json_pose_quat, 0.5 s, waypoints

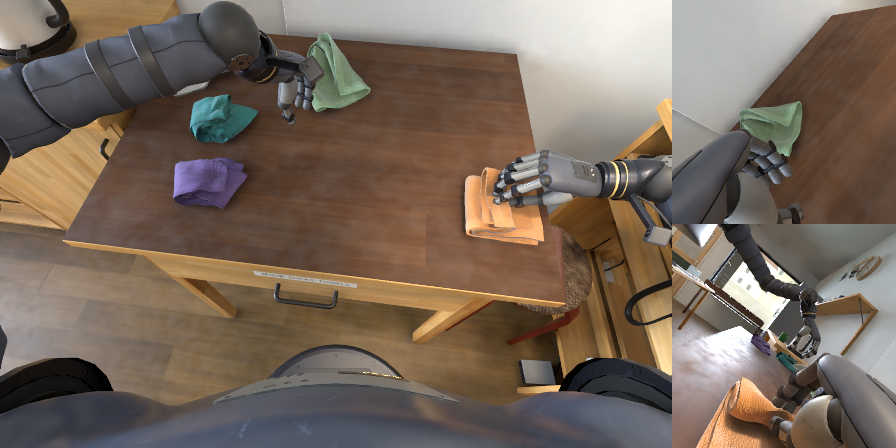R 431 -304 846, 9 63 -77, 12 76 64, 8, tips 15 36 123, 21 58 126, 4 59 126, -13 55 122, -29 60 110. L 587 71 908, 0 0 -100, -91 42 0, 30, tips 15 -24 124, 21 -70 125, 4 -69 125, -12 -70 122, -27 -72 109. Base. Head 0 62. Camera 115 0 1347, 47 0 -88, 0 -100 0
{"right": {"position": [0.431, -0.304, 0.846], "rotation": [0.022, 0.072, 0.938, 0.339], "gripper": 0.008, "thumb": [0.015, 0.036, 0.123], "index": [0.021, 0.058, 0.126], "middle": [0.004, 0.059, 0.126], "ring": [-0.013, 0.055, 0.122], "little": [-0.029, 0.060, 0.110]}, "left": {"position": [0.587, 0.071, 0.908], "rotation": [0.000, 0.537, -0.844, -0.001], "gripper": 0.030, "thumb": [0.015, -0.024, 0.124], "index": [0.021, -0.070, 0.125], "middle": [0.004, -0.069, 0.125], "ring": [-0.012, -0.070, 0.122], "little": [-0.027, -0.072, 0.109]}, "base": [0.000, 0.000, 0.000], "head": [0.000, 1.082]}

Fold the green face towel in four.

{"right": {"position": [0.431, -0.304, 0.850], "gripper": 0.029, "thumb": [0.015, 0.025, 0.124], "index": [0.021, 0.068, 0.125], "middle": [0.004, 0.069, 0.125], "ring": [-0.012, 0.069, 0.122], "little": [-0.028, 0.071, 0.109]}, "left": {"gripper": 0.031, "index": [0.021, -0.069, 0.125], "middle": [0.004, -0.070, 0.125], "little": [-0.028, -0.072, 0.109]}}
